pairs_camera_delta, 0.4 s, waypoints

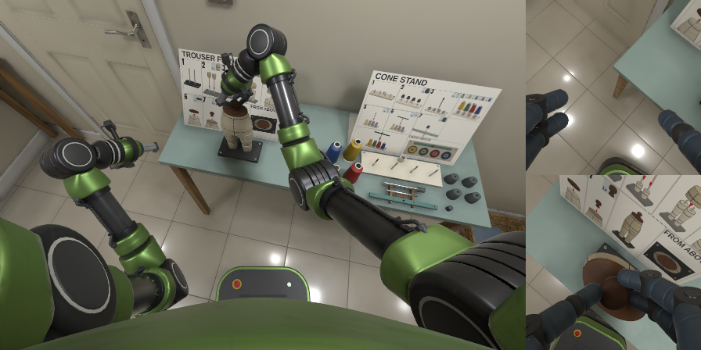R -92 -232 745, -19 16 97, 84 -48 25, 17, tips 0 -18 143, 12 12 145, -12 19 146. L -375 -59 709, -21 0 98, 91 -37 20, 82, tips 0 50 145, 12 -49 146, -12 -49 147. Base. Camera 1595, 0 -46 -89

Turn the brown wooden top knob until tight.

R: position x=+0 y=+1 z=-1 rotation rx=+0.4 ry=+4.6 rz=+9.6 grip=-15 thumb thumb_x=+0 thumb_y=+22 thumb_z=-9 index index_x=+0 index_y=-16 index_z=-7 middle middle_x=+0 middle_y=-22 middle_z=-9 | L: position x=+0 y=+0 z=+0 grip=+1 thumb thumb_x=+0 thumb_y=+0 thumb_z=+0 index index_x=+0 index_y=+0 index_z=+0 middle middle_x=+0 middle_y=+0 middle_z=+0
